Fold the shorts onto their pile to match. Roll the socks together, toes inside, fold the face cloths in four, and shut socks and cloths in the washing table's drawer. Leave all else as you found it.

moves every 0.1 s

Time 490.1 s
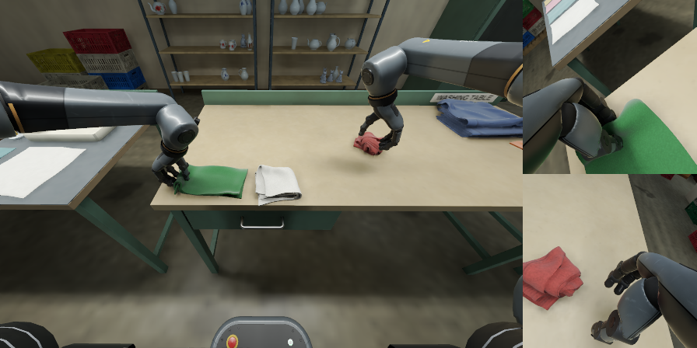C545 R597581377489596525588521457055t517511624i527582625m506582625r484582621e600520292 L436606351515599503599485495010t517471624i524445625m506442625r487446621e399521286 E500545

Lt500493500i499508499m500506500r501506500
Lt500498499m500506499r501506499
Li500503499m500507499
Lm500507499
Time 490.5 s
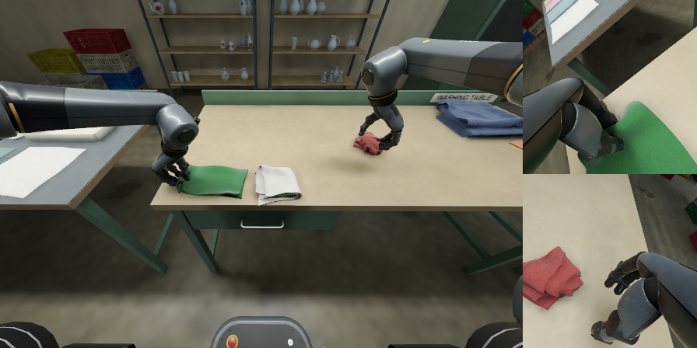C545 R597581377489596525588521457055t517511624i527582625m506582625r484582621e600520292 L436606351515599503599485495009t516473625i524449625m506446625r487452621e399521286 E500545

Lm500506499
Lt501488498i499506498m500503499
Lt502474492i499514494m500506496
L501501499t504461485i498520490m500509494
L503496499500500503500t505459482i498522489m500511494
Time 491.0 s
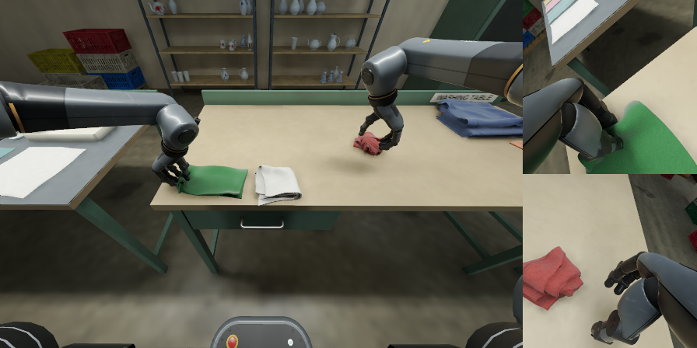C545 R597581377489596525588521457055t517511624i527582625m506582625r484582621e600520292 L436606350515599503599485495005t517471624i524450625m506448625r487452621e399521286 E500545

L505490500500500506500m500511494
L508486500500501506500i498523488
L510484500500500505500t505461482
L511484499500500503500m500512493
